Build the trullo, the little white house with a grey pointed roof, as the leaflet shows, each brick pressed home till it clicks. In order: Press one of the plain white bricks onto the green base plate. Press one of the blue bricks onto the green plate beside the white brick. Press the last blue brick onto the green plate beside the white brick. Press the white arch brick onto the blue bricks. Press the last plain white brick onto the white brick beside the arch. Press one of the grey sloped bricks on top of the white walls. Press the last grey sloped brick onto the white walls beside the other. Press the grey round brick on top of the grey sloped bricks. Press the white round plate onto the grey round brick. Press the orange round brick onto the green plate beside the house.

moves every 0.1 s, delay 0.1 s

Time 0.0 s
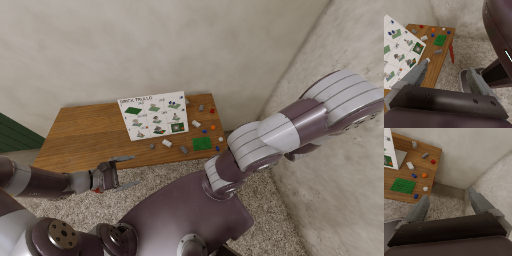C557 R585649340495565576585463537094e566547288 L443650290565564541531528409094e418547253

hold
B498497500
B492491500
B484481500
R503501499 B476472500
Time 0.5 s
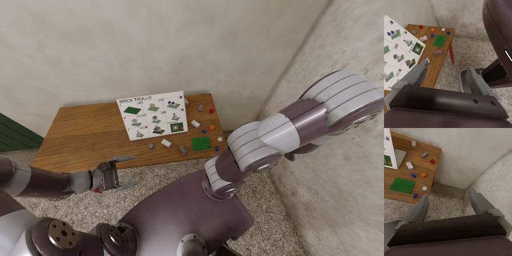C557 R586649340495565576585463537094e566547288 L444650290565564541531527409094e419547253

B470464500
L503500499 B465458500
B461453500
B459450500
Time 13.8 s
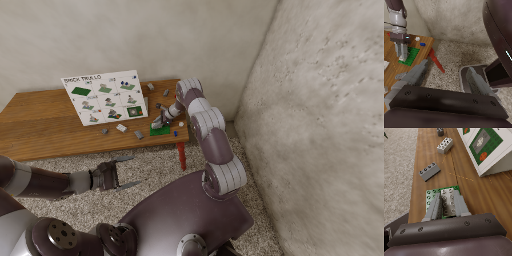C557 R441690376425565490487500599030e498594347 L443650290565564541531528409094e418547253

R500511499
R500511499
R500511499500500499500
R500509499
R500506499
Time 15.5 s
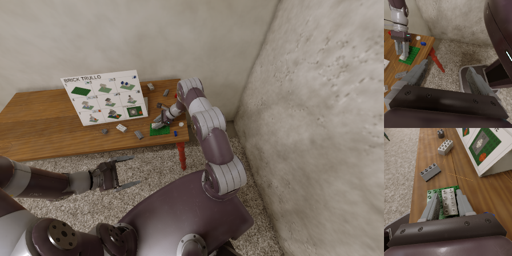C557 R442688375424564490487500599041e500593347 L443650290564564542533527410094e419547252

R516474513500510500500 L494500504496486498500
R517480518500514500500 L493500504496484497500
R517489522500516500500 L493501504495484497500
R516496524500517500500 L493501505495484497500
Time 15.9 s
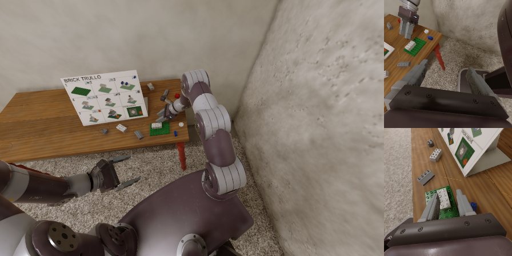C557 R448679382423564503504500600041e504584345 L440650292556565551552520417094e419546251

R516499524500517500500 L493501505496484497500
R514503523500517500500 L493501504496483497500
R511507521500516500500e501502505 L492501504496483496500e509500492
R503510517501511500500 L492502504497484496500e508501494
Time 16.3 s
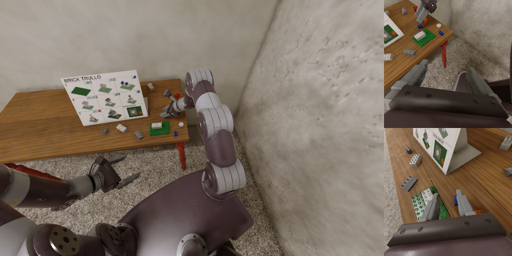C557 R455679392426564521528501596041e507583345 L437650294546566559572511431094e421545249

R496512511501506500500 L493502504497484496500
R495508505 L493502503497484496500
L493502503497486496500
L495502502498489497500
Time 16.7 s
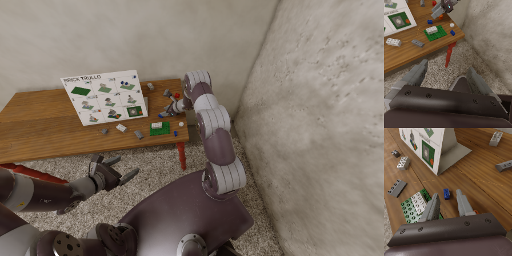C557 R454683396428564528536500593041e506586347 L434651296535567566587503450094e424545247

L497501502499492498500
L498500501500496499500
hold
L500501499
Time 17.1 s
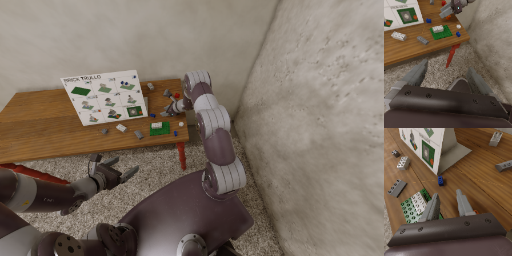C557 R454683396428564528536500593041e506586347 L432651297531567568591500459094e424545247

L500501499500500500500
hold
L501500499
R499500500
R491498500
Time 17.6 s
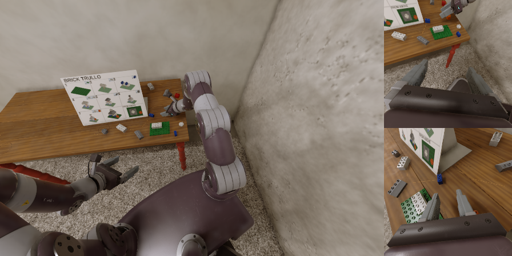C557 R454683396428564528536500593041e506586347 L432651297531567568591500459094e424545247

R480496501
R468496501
R462497501
R466499501
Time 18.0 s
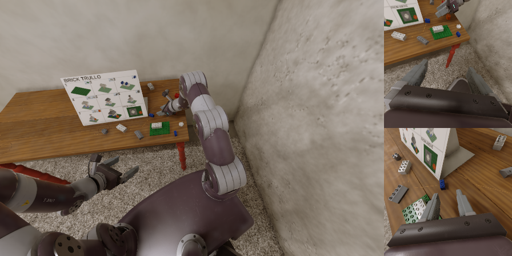C557 R446682397428564527536500593041e501586346 L432651297531567568591500459094e424545247

R475501501
R486501500500500500500
hold
hold
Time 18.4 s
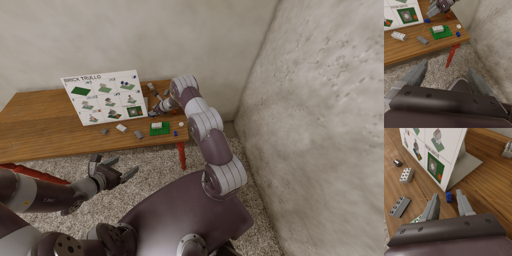C557 R435682397429564527536500593041e494589344 L432651297531567568591500459094e424545247

hold
hold
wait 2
R507498498
R516495497
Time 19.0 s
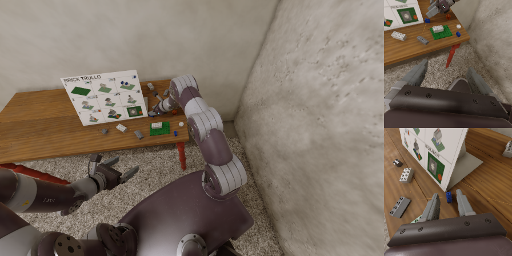C557 R435682397428564527536500593041e494589344 L432651297531567568591500459094e424545247

R526492495
R533491494
R537493493
R538495493
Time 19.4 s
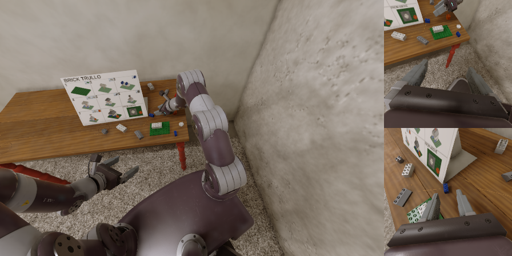C557 R447679395428564528536500593041e500584345 L432651297531567568591500459094e424545247

R537498493
R534499494
R528501494
R520501496
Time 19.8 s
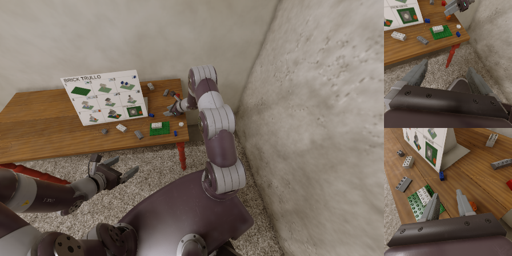C557 R462677393428564528536500593041e510579345 L432651297531567568591500459094e424545247

R511502497
hold
hold
R500500500
hold
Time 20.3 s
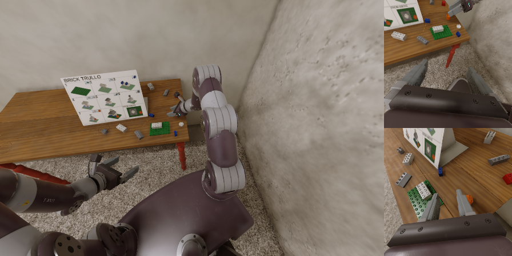C557 R466678392428564527536500593041e513579346 L432651297531567568591500459094e424545247

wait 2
R496495505
R492490512
R487486519
R483484524
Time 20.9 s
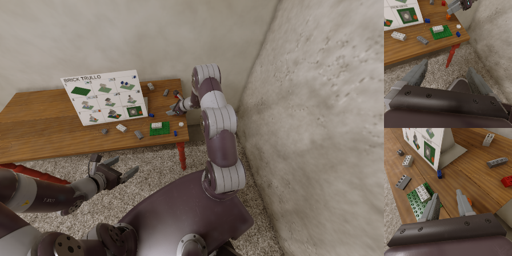C557 R464676395428564527536500593041e513578345 L432651297531567568591500459094e424545247

R484487523
R489492517
R494496509
hold
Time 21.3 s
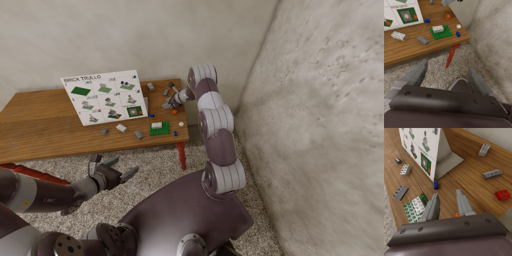C557 R458671404428564527536500593041e510579346 L432651297531567568591500459094e424545247

hold
hold
hold
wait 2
R497498492
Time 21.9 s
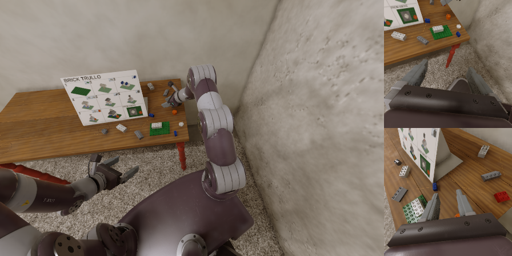C557 R457670404428564527536500593041e509579346 L432651297531567568591500459094e424545247

R494497482
R490498472
R487499467
R489502470
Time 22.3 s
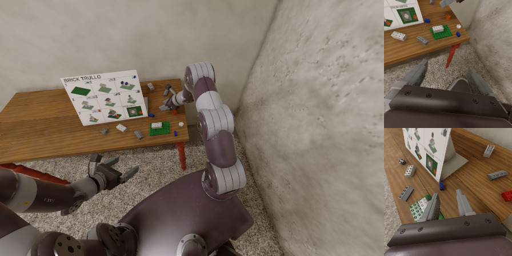C557 R454670396429564528536500593041e507576343 L432651297531567568591500459094e424545247

R492503477
R496503488
hold
R500500499
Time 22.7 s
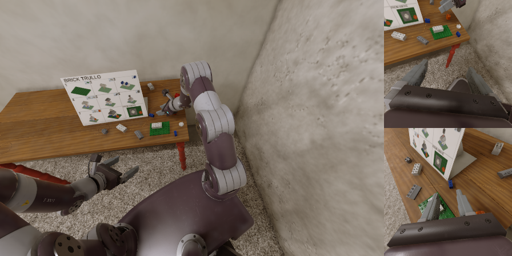C557 R451670388429564528536500593041e504573340 L432651297531567568591500459094e424545247

hold
hold
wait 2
R494503503500500500495
R486507508
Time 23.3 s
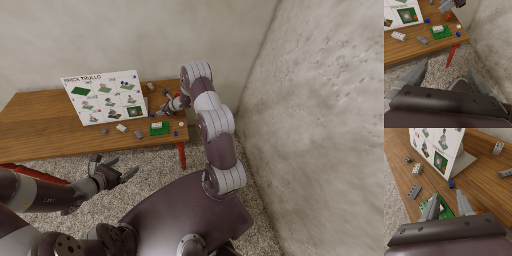C557 R451670388428564527536500593041e504573340 L432651297531567568591500459094e424545247

R477513512
R471518515500499500500
R470520516
R471520514
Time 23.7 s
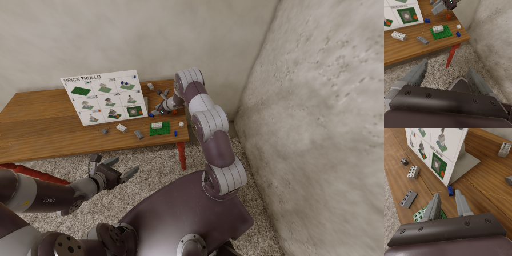C557 R440677394428565526535501594036e499581342 L432651297531567568591500459094e424545247

R476516510
R483510507501500500500
R491504503
hold
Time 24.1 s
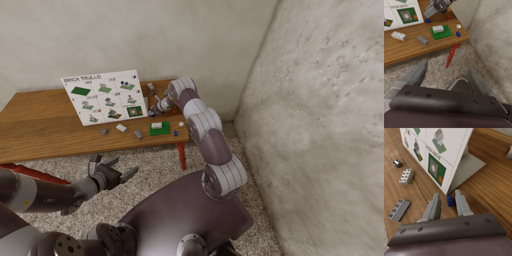C557 R431683398428565526534500594036e493591344 L432651297531567568591500459094e424545247

R500500500
hold
hold
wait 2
R498505500
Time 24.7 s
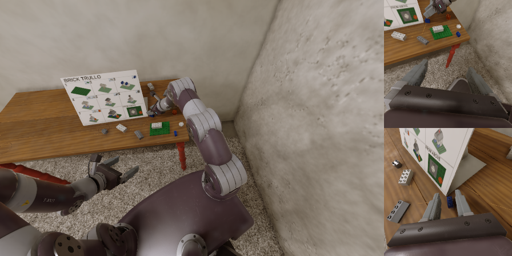C557 R431683398428564527535500594036e492592344 L432651297531567568591500459094e424545247

R496511500
R495515501
R497517501
R498516500500501501500
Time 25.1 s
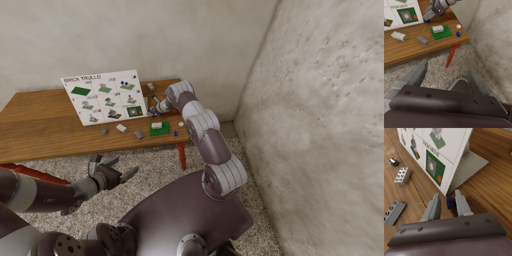C557 R429688399428564526535500594036e491596345 L432651297531567568591500459094e424545247

R500512499
R501506499500500500500
hold
R500500500
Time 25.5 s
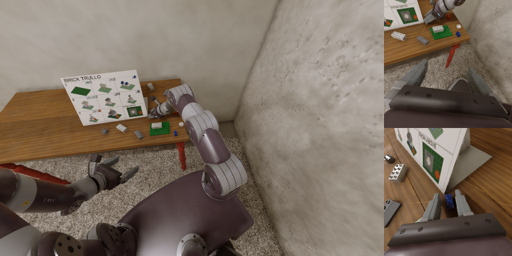C557 R429692399428564527535500594036e491601345 L432651297531567568591500459094e424545247

hold
R500500500500500500464
hold
hold
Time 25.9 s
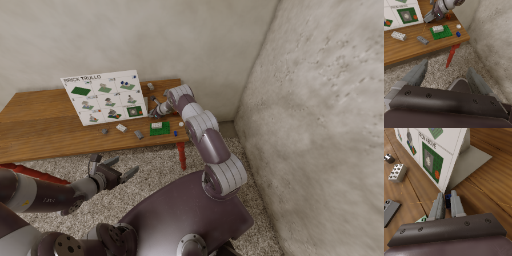C557 R429692399428564526535500594015e491601345 L432651297531567568591500459094e424545247

hold
R501498499
R504491497
R508483495499501500500
R512477492497503497500
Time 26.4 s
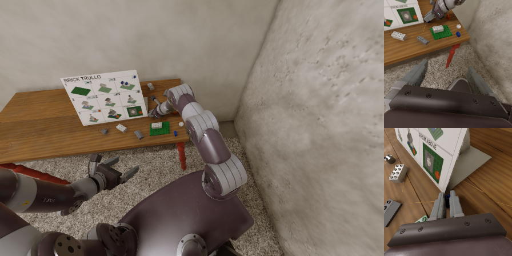C557 R429691399428564527535500594014e491599345 L432651297531567568591500459094e424545247

R513475488495506494500
R509482486492509492500
R505491485491511491500
R504495485491512490500
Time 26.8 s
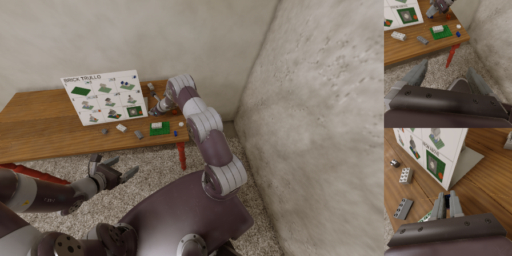C557 R434682395435571528543504590014e491585342 L432651297531567568591500459094e424545247

R503496484492513490500
R503497484494515491500
R503496485496516491500
R504497485498517492500
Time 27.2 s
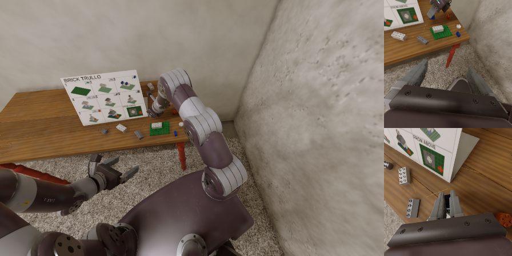C557 R435680388451582531561507579014e487577336 L432651297531567568591500459094e424545247

R503497486500517493500
R503498486501515495500
R503498487502514496500
R503499486504515497500
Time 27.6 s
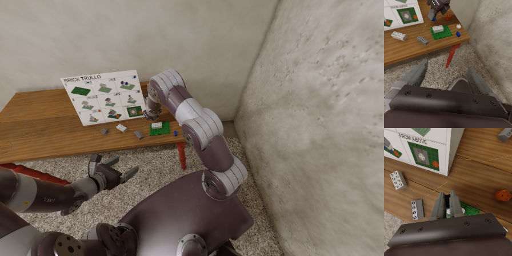C557 R437678383468586540579500562014e483574327 L432651297531567568591500459094e424545247

R504500485505516498500
R504499485507516500500
R503500486509515501500
R502500486510514503500
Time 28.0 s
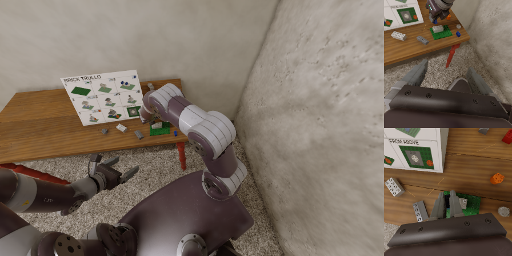C557 R438677377481583552591495542014e484578315 L432651297531567568591500459094e424545247

R502501487510513505500
R503502488511513506500
R502504488511512506500
R501507490510509506500
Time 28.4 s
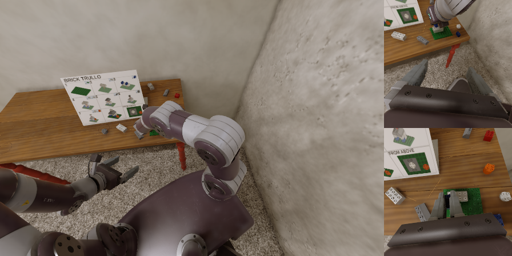C557 R438677372488572568597496522014e485585305 L432651297531567568591500459094e424545248

R501513494506505504500
R501513497503503502500
R501507499
hold
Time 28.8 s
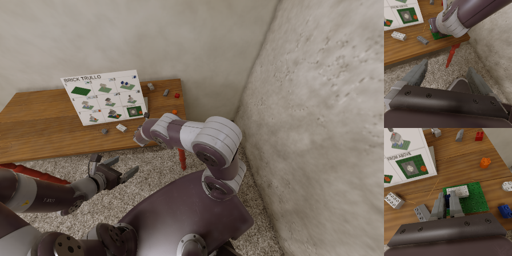C557 R439681369490564576599500512014e484592301 L432651297531567568591500459094e424545247

hold
hold
R500501500
hold
hold
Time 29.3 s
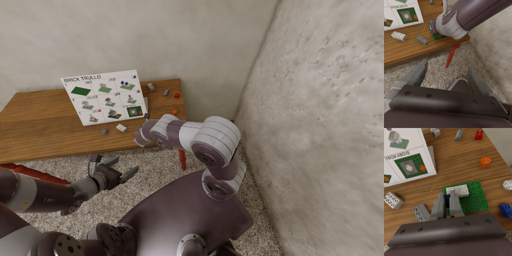C557 R439682369491564576599500512014e484593301 L432651297531567568591500459094e424545247

hold
R501507501500499500500
R501514502
R501517502
R501515502 L500500500
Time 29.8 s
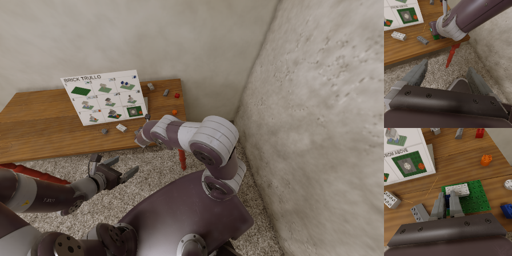C557 R439685370490564576599500513014e483595302 L432651297531567568591500459094e424545247

R500510501
R500506500
R501503499500500503500
R501502499500500504500e503500501
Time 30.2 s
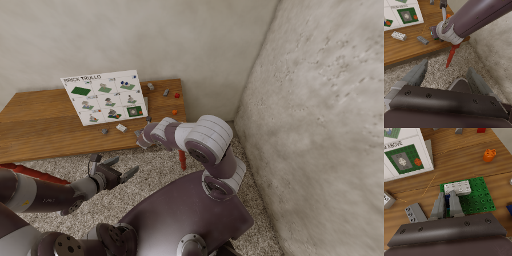C557 R439689370490564576599500513014e482599303 L432651297531567568591500459094e424545247

R501502499502500501500e498501501
R501503499504500497500e493503500
R500504499501500495500
R500505500496500495500
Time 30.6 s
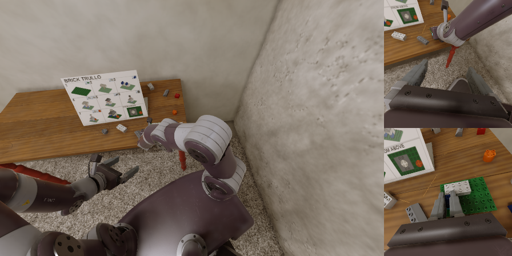C557 R439689370489561579599501513014e482600303 L432651297531567568591500459094e424546248

R500506500494500498500
R501507500494500502500
R501509500497500503500
R501511500501500502500
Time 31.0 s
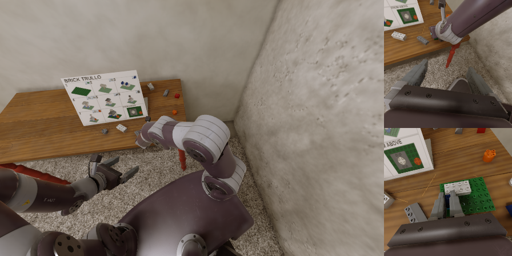C557 R438690370491565575599499513014e480598304 L432651297531567568591500459094e424546248

R501513500
R501515500
R501516500
hold
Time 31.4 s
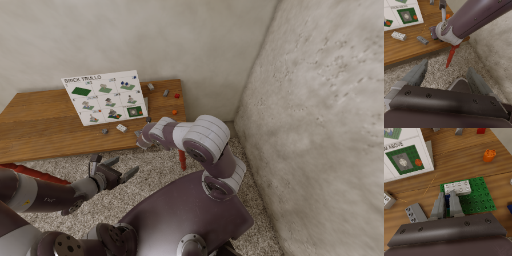C557 R438690371490563577599500513014e480599304 L432651297531567568591500459094e423546249

R502514500
R502511500
R502508500
R502506500
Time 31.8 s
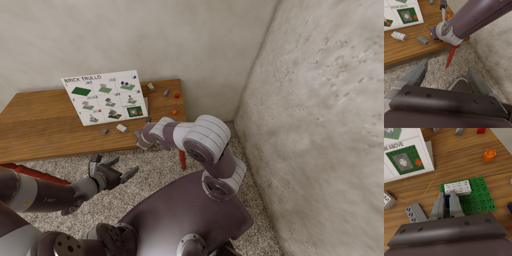C557 R438689371490563577599501513014e481599304 L432651297531567568591500459094e424546248

hold
hold
R501502500
R501499500
R501498500
